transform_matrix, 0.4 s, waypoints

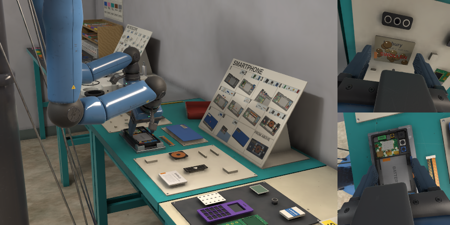R 351 -7 44, -1 56 -83, 100 0 -1, 70. L 435 318 26, 0 0 -100, 0 -100 0, 86. Base. Camera -170 -1396 585, 39 87 -31, 91 -41 0
right matrix: 0.003 1.000 -0.008 0.351 0.829 0.002 0.560 -0.007 0.560 -0.009 -0.829 0.044; gripper: 0.070
left matrix: 1.000 0.004 0.003 0.435 0.004 -1.000 0.000 0.318 0.003 0.000 -1.000 0.026; gripper: 0.086
base: 0.000 0.000 0.000

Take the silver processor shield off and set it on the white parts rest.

right matrix: 0.000 1.000 -0.005 0.350 0.827 0.002 0.562 -0.007 0.562 -0.004 -0.827 0.031
left matrix: 1.000 0.004 0.004 0.435 0.004 -1.000 0.000 0.318 0.004 0.000 -1.000 0.027
